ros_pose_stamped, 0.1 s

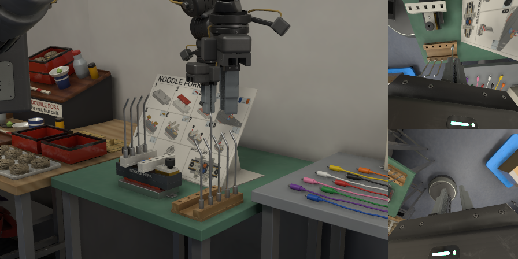R 441 -402 351, -1 0 -100, -17 -99 0, 28. L 589 81 238, 0 0 -100, 98 20 0, 4. Base. Camera 65 -1295 549, 32 92 -24, 94 -33 0
right_pose: {position: {x: 0.4410, y: -0.4018, z: 0.3506}, orientation: {x: -0.996, y: 0.086, z: 0.003, w: 0.001}}
right_gripper: {position: 0.0279}
left_pose: {position: {x: 0.5894, y: 0.0814, z: 0.2380}, orientation: {x: 0.631, y: 0.775, z: 0.001, w: 0.000}}
left_gripper: {position: 0.0042}
base: {forward: 0.0000, left: 0.0000, turn_left: 0.000}

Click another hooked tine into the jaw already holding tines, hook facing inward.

right_pose: {position: {x: 0.4403, y: -0.4015, z: 0.3507}, orientation: {x: -0.996, y: 0.086, z: 0.003, w: 0.001}}
left_pose: {position: {x: 0.5762, y: 0.0975, z: 0.2498}, orientation: {x: 0.759, y: 0.651, z: 0.001, w: 0.000}}
left_gripper: {position: 0.0002}
base: {forward: -0.0001, left: 0.0000, turn_left: 0.000}
